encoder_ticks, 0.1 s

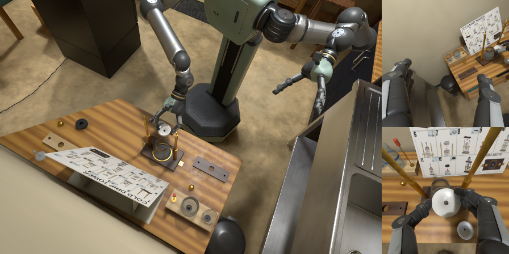R joints 89 -3 -99 77 -55 -38 -130, 663 170 162, 68 23 -70, 35 -94 3, 52, tips 0 -34 145, 23 25 145, 0 36 147, -23 81 144. L joints 93 129 -44 142 -65 10 -172, 369 498 470, 87 11 -48, -10 -91 -39, 126, tips 0 76 145, 23 -74 147, 0 -74 147, -23 -74 147. Torso joints 691. Base. Camera 949 507 1039, -38 -27 -89, -71 70 9
3065,2017,923,2926,1423,1618,569,52,0,-34,145,23,25,145,0,36,147,-23,81,144,3104,3511,1553,3663,1314,2158,90,126,0,76,145,23,-74,147,0,-74,147,-23,-74,147,691,0,0,2048

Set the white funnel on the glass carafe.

3062,1977,923,2864,1424,1627,563,37,0,-26,143,23,25,145,0,25,145,-23,79,145,3104,3511,1553,3664,1314,2158,90,126,0,76,145,23,-74,147,0,-74,147,-23,-74,147,691,0,0,2048
